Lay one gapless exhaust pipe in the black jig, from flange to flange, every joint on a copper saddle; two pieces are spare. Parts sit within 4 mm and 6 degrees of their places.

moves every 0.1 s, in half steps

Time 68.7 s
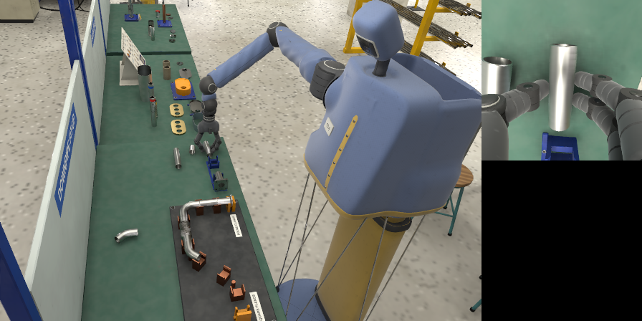C537 R479803676499600500597501526028t500473677i515524679m485524678e560662724

Rt500516493i500489495m500489495
Rt500519493i500486495m500487495
R502492498i500485496m500486496
R502480498t500518494
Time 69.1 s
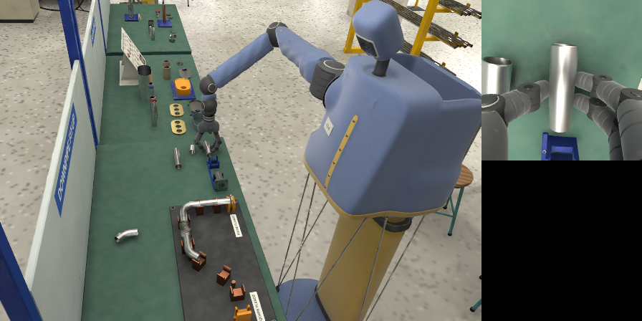C537 R479803676499600500597501526026t500475675i515524677m485524677e560662724

R504464498i500485495
R504442496
R502424488
R503406468502496498500
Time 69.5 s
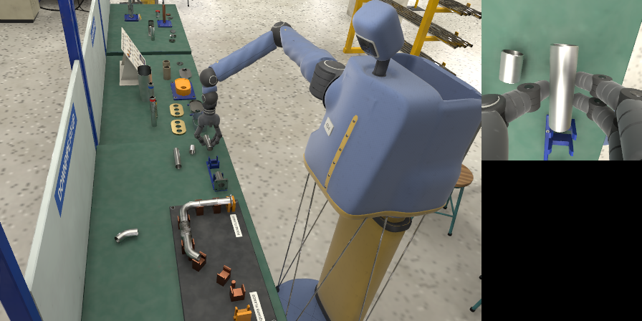C537 R480790674499600500597501526026t500475675i515524678m485524677e565662726

R507398446502492498500
R508414414500490500500
R511440390500486498500
R511468372500484498500
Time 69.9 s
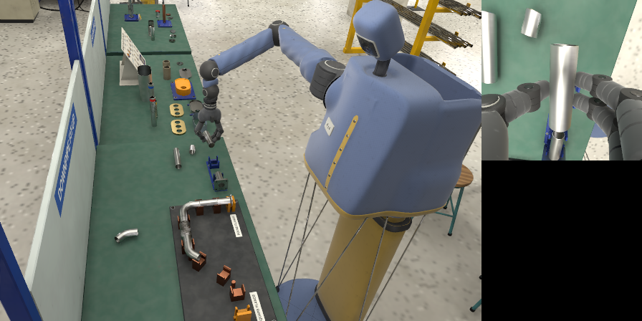C537 R481776659499600500594501533026t500475675i515523678m485524677e560661724

R510488366500484498500
R514498364500484498500
R516498366498484498500
R514496366498484500500
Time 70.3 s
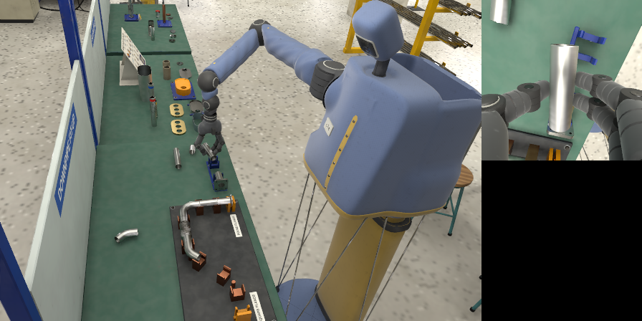C537 R483775627500600500589500545026t500475675i515523678m485524677e538659716

R514496368498484500500e384484439
R514498366498484498500e378480425
R512496366498484498500e380484415
R514498368498484498500e388492411
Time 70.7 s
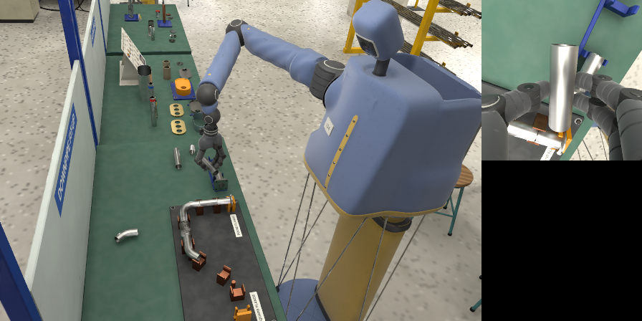C537 R485775602500600500584500554026t500475675i515523678m485524677e511655700

R512496368498486500500e391496403
R514496368498486500500e395500393
R514496366498484500500e399500383
R512498368498484500500e407498376
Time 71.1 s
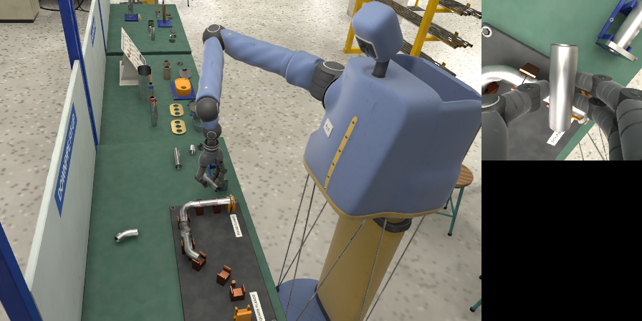C537 R488775571500600500577500564026t500475675i515523678m485524677e487654675

R512496368498484500500
R514498368498484498500
R514498368498484498500e434506366
R512496368498484500500e442504364
